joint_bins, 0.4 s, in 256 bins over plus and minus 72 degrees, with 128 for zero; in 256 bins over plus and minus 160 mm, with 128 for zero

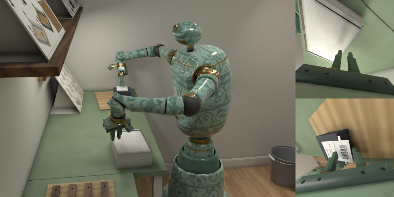R joints 88 91 -89 79 153 -100 -160, 395 -539 95, 6 50 -87, -10 -86 -50, 45. L joints 93 58 -82 79 137 -98 -25, 559 336 123, 1 -40 -92, 96 25 -10, 19. Torso joints 259. Base. Camera 727 1624 766, -22 -92 -33, -97 23 2

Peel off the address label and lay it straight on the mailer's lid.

129 128 129 128 128 126 130 57 128 128 128 128 128 128 128 43 128 128 128 128
